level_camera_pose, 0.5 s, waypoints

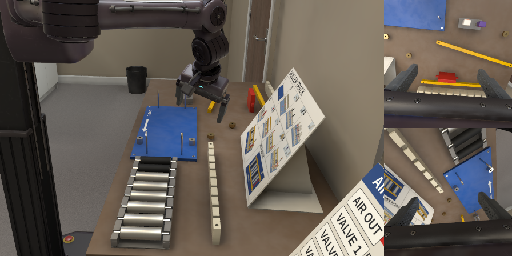R 31 369 931, -7 89 45, -90 -25 35, 110. L 93 274 1485, 0 100 0, 1 0 100, 110. Base. Camera 573, 1 42 91, 100 -3 0
R508592483493589545410475535110 L523568621500600500501500600110 B500500500

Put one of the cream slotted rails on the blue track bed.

R519586467500600501400500501110
